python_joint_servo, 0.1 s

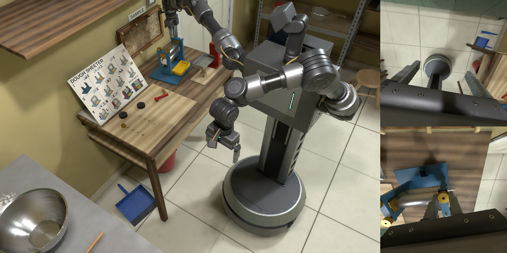R joints 30 121 -123 52 -3 65 -38, -116 -877 207, 0 0 -100, -94 -33 0, 24. L joints 142 -9 -136 83 -38 57 -172, 528 8 329, 0 0 -100, 0 -100 0, 110. Torso joints 690. Base. Camera 1096 406 1213, -49 -48 -73, -66 75 -5
right.servo_j([0.527, 2.119, -2.144, 0.905, -0.044, 1.136, -0.668])
right.gripper.move(0.024)
left.servo_j([2.482, -0.154, -2.372, 1.457, -0.666, 0.989, -3.007])
left.gripper.move(0.110)
torso.move(0.690)
base.move(0.000, 0.000, 0.000)

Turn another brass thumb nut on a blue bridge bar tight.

right.servo_j([0.561, 2.116, -2.076, 0.876, -0.268, 1.140, -0.344])
right.gripper.move(0.014)
left.servo_j([2.483, -0.154, -2.371, 1.458, -0.666, 0.988, -3.005])
